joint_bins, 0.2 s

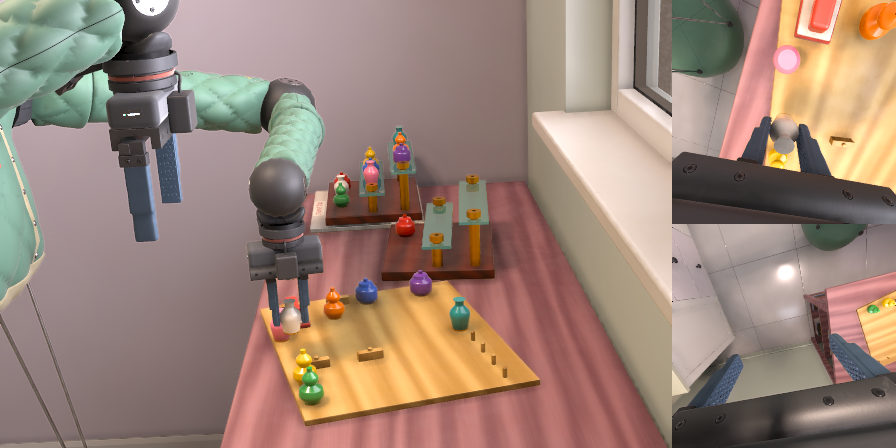R joints 145 87 -121 123 -75 108 -142, 524 -526 1180, 0 0 -100, 0 100 0, 110. L joints 76 30 -91 120 75 -89 10, 583 -25 843, 0 0 -100, 99 17 0, 33. Torso joints 637. Base. Camera 755 -1461 1463, -6 95 -31, 100 4 -7

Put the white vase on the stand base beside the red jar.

128 128 128 128 128 128 128 255 131 129 130 129 132 126 133 68 129 128 128 128
